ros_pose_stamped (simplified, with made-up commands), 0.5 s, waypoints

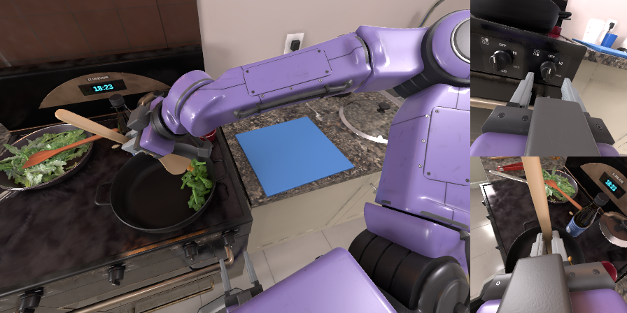R 475 30 1145, 53 61 -59, 84 -47 26, 16. L 239 -91 848, 99 -17 0, -17 -98 5, 56. Base. Head -26 50. Camera 119 -34 1445, 58 -28 -77, -44 -90 0
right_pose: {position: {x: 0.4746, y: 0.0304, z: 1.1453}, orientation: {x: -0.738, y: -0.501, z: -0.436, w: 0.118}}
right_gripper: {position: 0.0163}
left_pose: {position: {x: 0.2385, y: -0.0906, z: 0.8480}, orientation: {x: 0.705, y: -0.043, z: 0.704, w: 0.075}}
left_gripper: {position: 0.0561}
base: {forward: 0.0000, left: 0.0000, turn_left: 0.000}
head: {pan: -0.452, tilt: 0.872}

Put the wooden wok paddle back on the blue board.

right_pose: {position: {x: 0.4955, y: -0.1697, z: 1.1343}, orientation: {x: -0.905, y: -0.310, z: -0.280, w: 0.077}}
right_gripper: {position: 0.0001}
left_pose: {position: {x: 0.2385, y: -0.0901, z: 0.8480}, orientation: {x: 0.705, y: -0.043, z: 0.704, w: 0.075}}
base: {forward: 0.0001, left: 0.0000, turn_left: 0.000}
head: {pan: -0.451, tilt: 0.871}
